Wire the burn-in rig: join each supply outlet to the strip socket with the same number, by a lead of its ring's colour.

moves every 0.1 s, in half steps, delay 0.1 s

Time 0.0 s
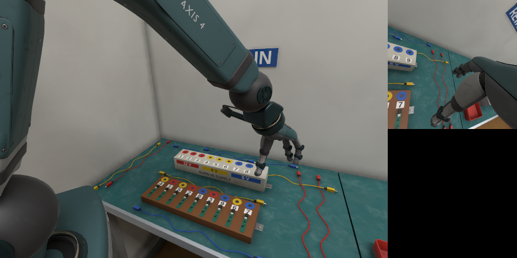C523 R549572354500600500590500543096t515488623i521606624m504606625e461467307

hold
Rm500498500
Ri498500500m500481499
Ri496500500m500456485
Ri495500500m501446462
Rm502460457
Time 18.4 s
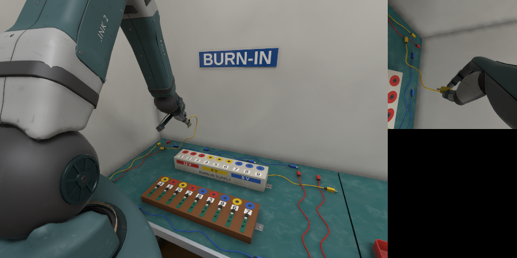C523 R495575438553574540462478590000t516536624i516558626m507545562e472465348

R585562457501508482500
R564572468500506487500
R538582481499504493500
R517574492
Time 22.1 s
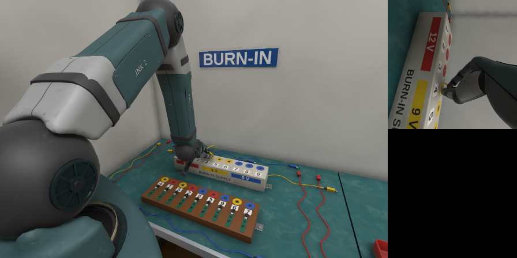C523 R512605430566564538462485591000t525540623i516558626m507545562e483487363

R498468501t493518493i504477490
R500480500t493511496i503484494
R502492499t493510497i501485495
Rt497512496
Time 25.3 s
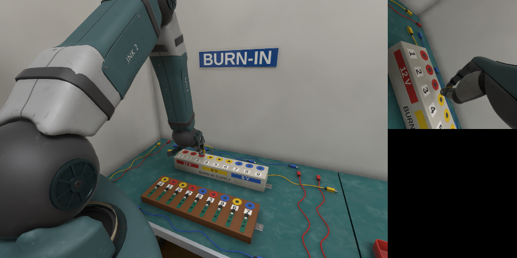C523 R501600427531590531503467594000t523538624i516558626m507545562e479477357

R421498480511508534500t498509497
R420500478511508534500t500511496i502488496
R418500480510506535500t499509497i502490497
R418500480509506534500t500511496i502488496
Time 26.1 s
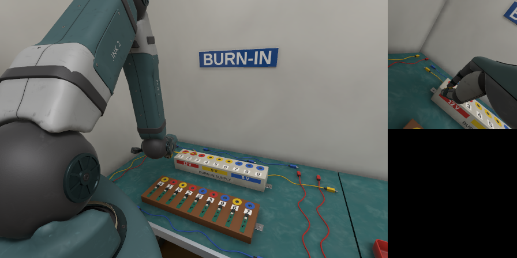C523 R467599419489590543531462587000t522538624i516559626m507545562e465476360

R418502480504502538500t499510497i502489496
R418502480503502536500t500511496i502487495
R418502483503502536500t499510497i502489497
R420506481501502537500t498509497i501491497
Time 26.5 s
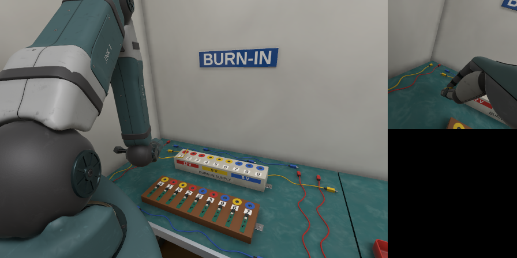C523 R449599415467583546542470585000t522537624i516558626m507545562e456479362

R428516482499504538500
R441528485498506537500
R456546489499508534500
R467560490499510534500
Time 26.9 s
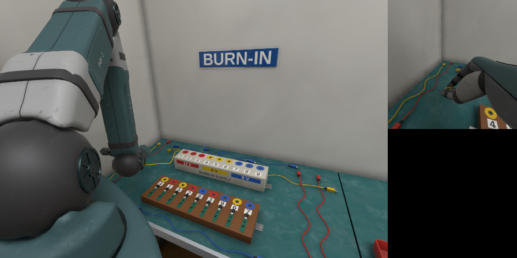C523 R435603412447571547552483584000t521538624i516559626m507545562e449487366

R478568494499512534500
R486568495498512530500
R492562496497508522500t495508497i502488496
R495552496498506514500
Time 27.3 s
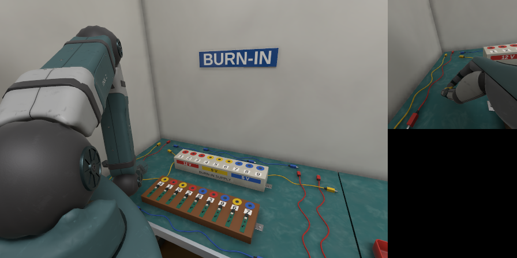C523 R430617411436558551561497579000t521537624i516559626m507545562e445504373

R499542498
R502534499t498508498i502489497m500500501
R503520500t499504498i501495498m500500502
Rt499496499i500504499m500499507
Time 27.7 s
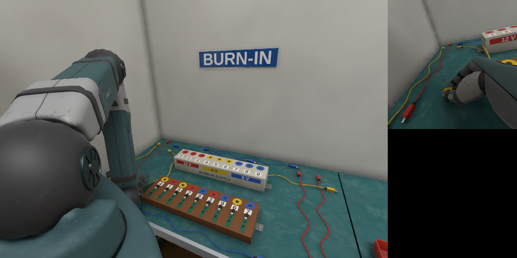C523 R429625411435555552562500578001t517535625i516557626m507545563e445512375

Rt498491500i499510500m500497508
R500504500t497491500i498511500m500499508
Rt497491500i498513501
Rt496492500i498512501m500501503
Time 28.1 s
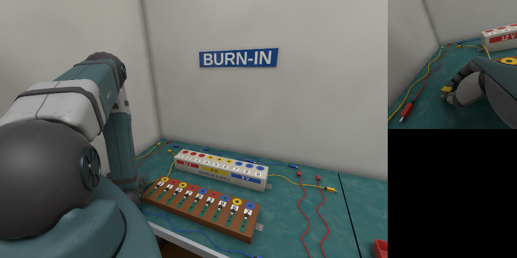C523 R429625411435555552562500578007t517530624i516561624m507543572e445512375

Rt496493501i498512502
R502500499t496494501i498511502
R501484492t497498500i499507501
R502468483t499506499i500497499m500500499
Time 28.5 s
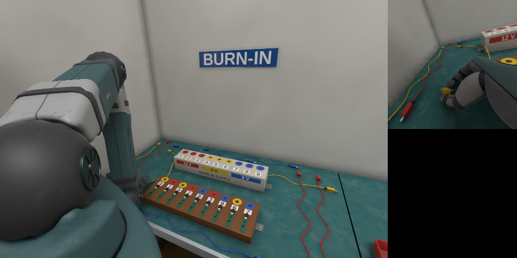C523 R429625410435556552562500578017t516524624i515570625m507544574e445510375

R504464472t501513498i501487498m500500497
R504474466t502517496i502483496
R503488478500500500500t500499500i500501500m499500501
Rt499490502i499509502
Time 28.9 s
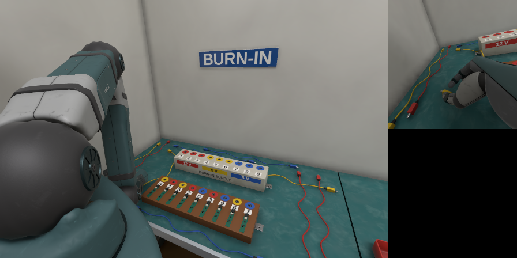C523 R430619405435556551562500579000t516538622i516557623m507543571e445506374

Rm500500502
Ri499504501m500500501
R500502503m500500501
R497510512
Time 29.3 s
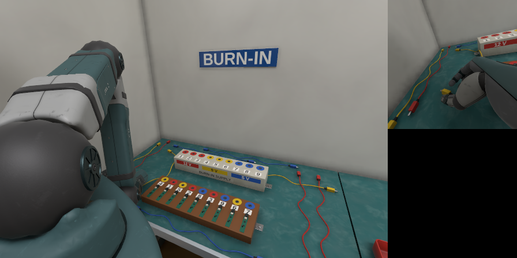C523 R430618404435556551562500579014t515526624i515568625m506543574e445506374

R495518519
R495522519
R497522512
R499520506
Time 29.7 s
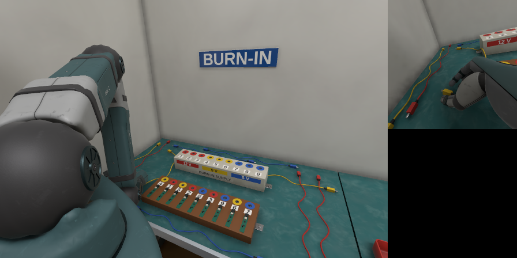C523 R429622408435556551562500579015t515526624i515568625m506543574e444509375

R500518500
hold
Rt499501500
Rt499504500i500496500
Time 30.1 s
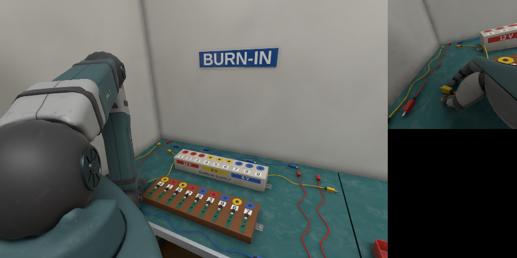C523 R429625408435556551562500579015t516526624i515568625m506543574e444512375

hold
R501504502t499505500i500495500
Rt499505500i500494500
Ri500494500
Rt499505500i500493500
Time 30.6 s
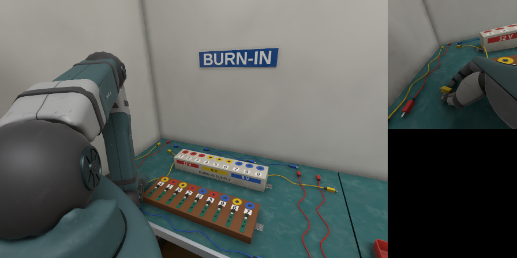C523 R430625409435555552562500579009t516531625i516565626m506543574e445512375

Rt499505500i500492499
Rt499505500i501490499
Rt499506500i501490499
Rt499502499i500494498
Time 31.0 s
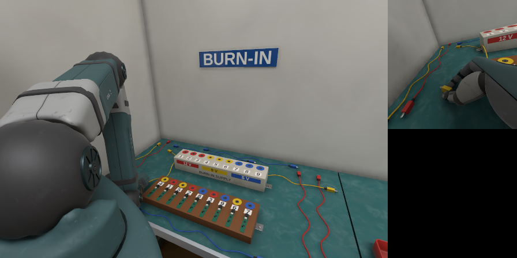C523 R430625409435555552562500579003t516534625i516560627m506543574e445512375

Rt499507497i501491496m500500499
Rt500511496i502486495m500500497
Rt500515495i502484495
Ri502485495m500500497
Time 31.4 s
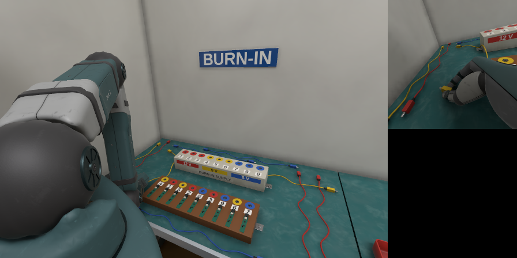C523 R429625408435556551562500579000t516536624i516558626m506544572e444512375

R498500501496498495500m500500497
R498496501493496491500t500513496m500500497
R498488501489492483500
R498480501487488477500t501509497i502490497m500500497
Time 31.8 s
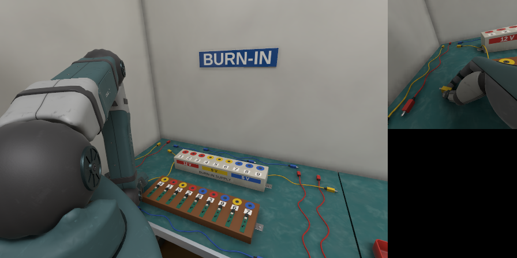C523 R429624409436560548560500580000t515536624i516558626m506544569e444507374

R497474502486486475500t501507498i501494498m500500497
R497474502485484474500t502507498m500500497
R498474504483484475500m500501498
R498476504484484477500
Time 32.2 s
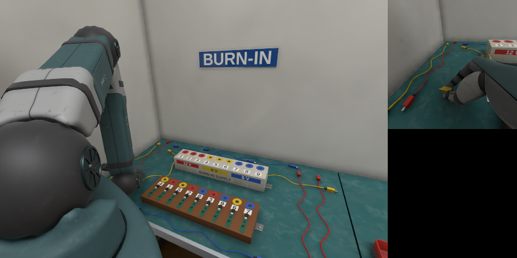C523 R429620409444576535551498586001t515535624i516558626m506544566e445493369

R497478502488486481500
R498484501490490487500
R498492501494494492500
hold
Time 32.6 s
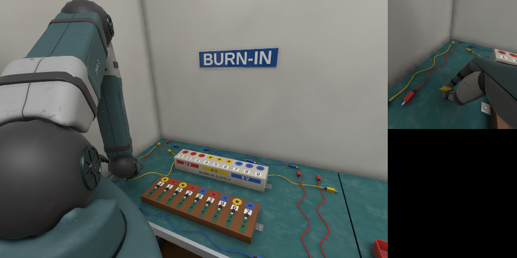C523 R429616409451584523543500590001t515535624i516558626m506545565e445486365

R500500500
hold
hold
R503490500500498497500t502510497i501490497
R507476502501494492500t503511496i502489496m500500499
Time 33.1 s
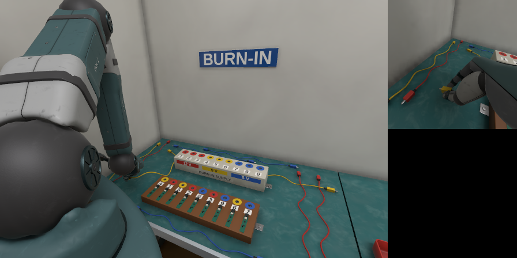C523 R429616409452585523542500591001t515535624i516558626m506545565e446485365

R514458505502488483500m500500498
R521442507503482475500
R530436510504480472500t502511497
R540440512504480469500
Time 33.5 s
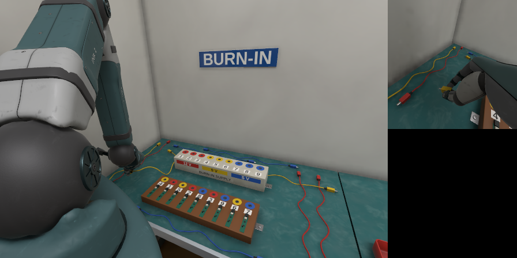C523 R433607410462590520532493594001t516536624i516558626m506545563e449474357

R555456516503480468500
R570472519501482466500
R581484523500484464500
R587490524500484464500t502513496i501487496
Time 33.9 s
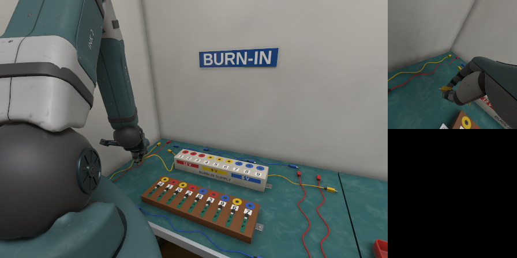C523 R446599413482597518517485597001t516536624i516558626m506545563e456467352

R587492524499486466500t502516495i502485495
R590492524499486466500t503518494i503483494
R590492524497484464500t503519493i504481492
R588492523496482465500t503521492i504478491
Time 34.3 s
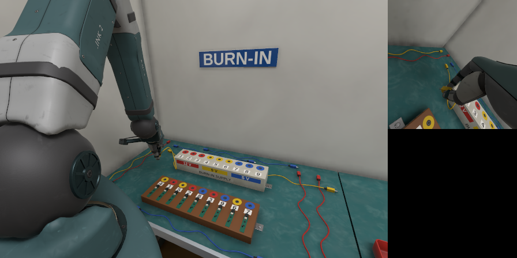C523 R465597418506599516502484599000t516537624i516558626m506545563e464467351

R588494523494484466500t503522491i503477490
R588494523494484466500
R587494524494482466500t504522491
R586492522491482466500
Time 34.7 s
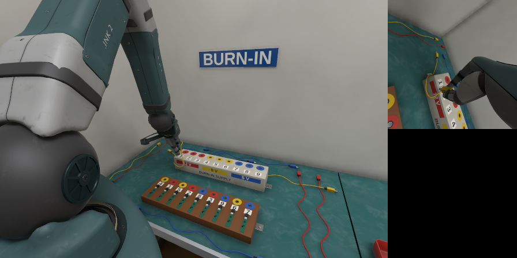C523 R484595423528595514486489598000t516537624i516558626m506545563e470468351

R587494521491482466500
R587494521490480467500
R582498520491482469500
R575502518492484473500t502522491i505476490
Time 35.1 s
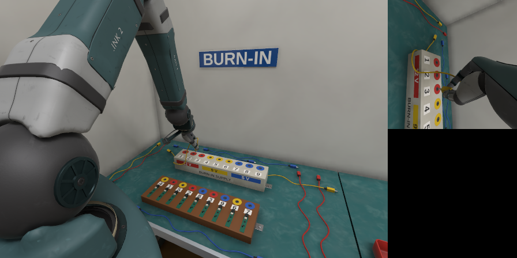C523 R502594428547587513471501596000t516537624i516558626m506545563e477470352

R554516511494488479500
R528534506497494490500
R508534501
Rt502516494i503482493
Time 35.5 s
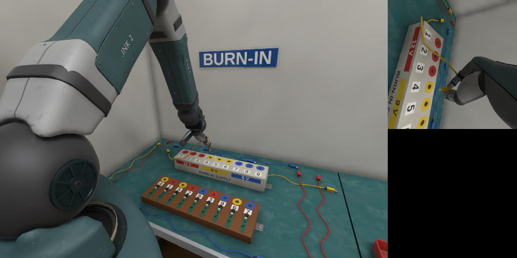C523 R512599431556581514464509593000t515537624i516558626m506545563e480476356

Rt501510497i502488496
hold
hold
Rt502511497
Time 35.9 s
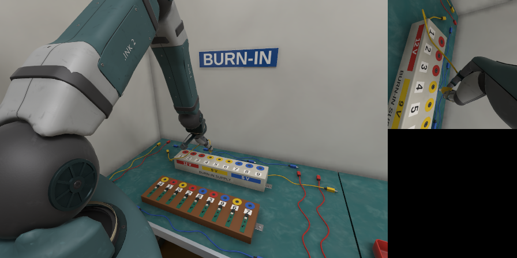C523 R512599431556581514465508593000t514536624i516558626m506545563e481476356

R500502500503500500500
R499510498512506503500
R499516498519510505500
R499520498514508505500
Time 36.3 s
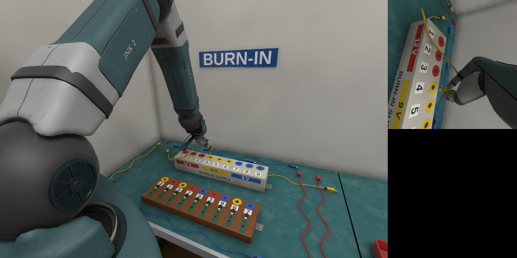C523 R511601431556581517467503594001t514536625i516558626m506545563e481478357

R500520500
R500518500
R500514500
R499510498
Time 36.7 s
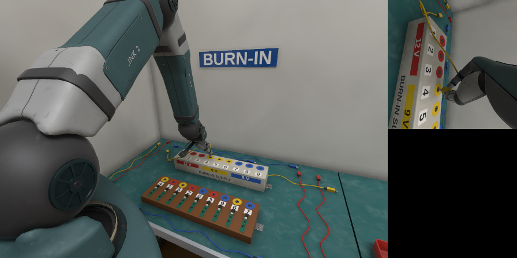C523 R511605431555581519470498595000t514536625i516558626m506545563e482480359

R500510497
R500508497500500500500t503514496i503485495
Rt503516495i503483494
Rt504518494i503481493
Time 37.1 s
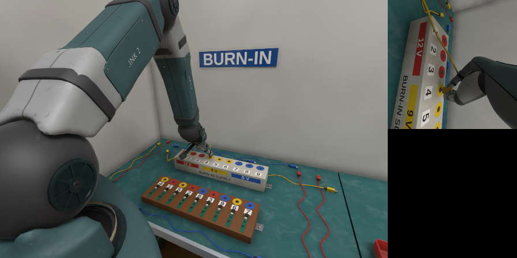C523 R511605431555581520469498595000t513536624i516558626m506545563e482481359

Rt504520493i503478491
R500506500t505525490i505474488
R500510497t505526489i503472487
R501512494
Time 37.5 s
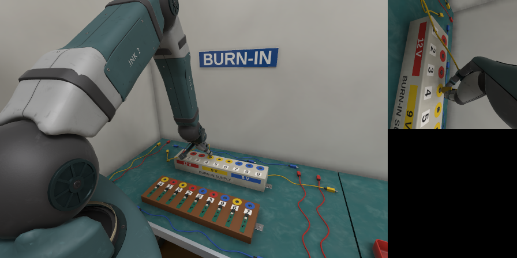C523 R511605431555581520469498595000t512538624i518557626m506545563e482481360

R504510495i504472487
R504510495
hold
hold
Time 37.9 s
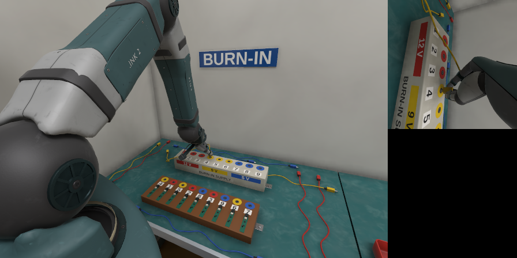C523 R511606431555581520469497595000t510538624i516558626m506545563e482482360

R502506496i505472487
R502504496t506516494i503480492m500500502
Rt505502499i500495497m500499507
R505502496t505493500i500505499m500500507
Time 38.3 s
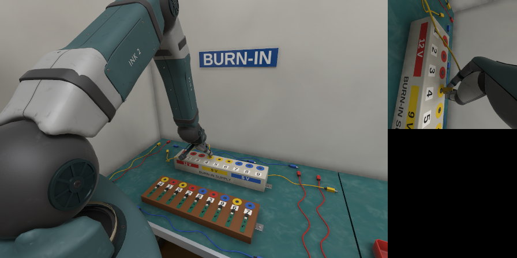C523 R511606431555581520469498595000t511537624i516558626m506545564e482481360

R504494499497500500500t505493500i500506499m500500505
R502484503497498500500t503493501i499505500m500500504
R501478504t500497501i499503500m500500504
R500482503497498500500i500501500
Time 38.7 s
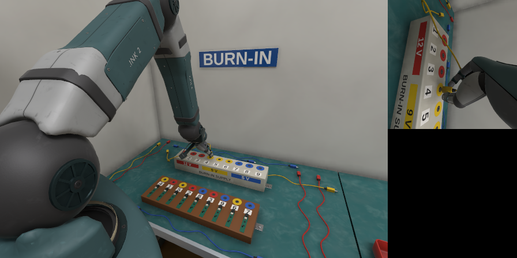C523 R511604431555581519469499595009t516530624i515564625m506544572e482479358

R500488503t500501500i500499500m500500502
hold
hold
hold
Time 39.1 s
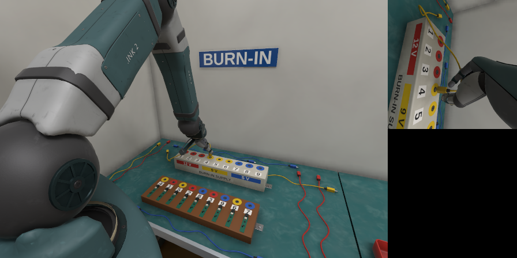C523 R511602431555581518468500595008t515530625i515563625m507544574e481478358

R502500503
Rt500506500i501495500
R504500502
Rt500506500i501495500
Rt500505500i500495500
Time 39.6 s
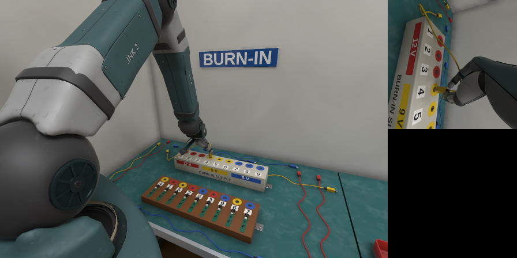C523 R512602432556581518468500595002t515535625i516559625m507544574e481479358

Rt500505500i500495500
Rt500502499i500499499
Rt501507497i501494497m500500499
Rm500500497
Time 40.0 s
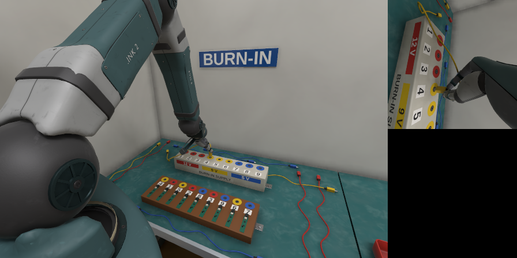C523 R512602432556581518468500595000t515537625i516557625m507544574e481479358

Rt501507498
Rt501508498i501493498m500500497
Rm500500497
Rm500500497
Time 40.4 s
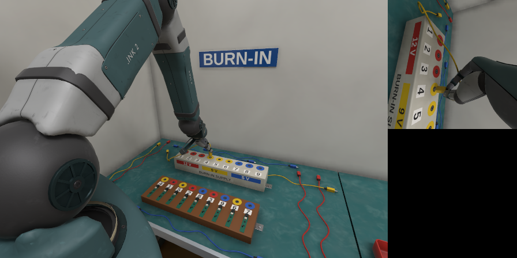C523 R512602432556581518468500595000t515539624i516556625m507544570e481479358

Rm500500497
Rm500500497
R499502496
R498504494m500500497
R498506494
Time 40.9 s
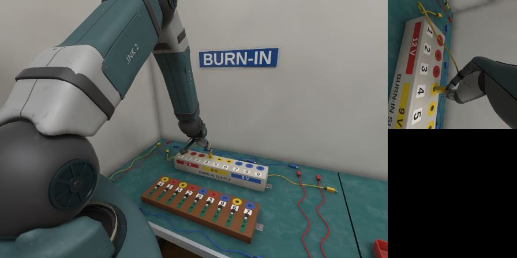C523 R512602431556581518468500595000t515539624i516556625m507544566e481478358

R499508496500500500500t501509497i501492497m500500497
Rt502511496i502490496m500501498
R500508497t502512496i502488496
Rt502513495i502487495
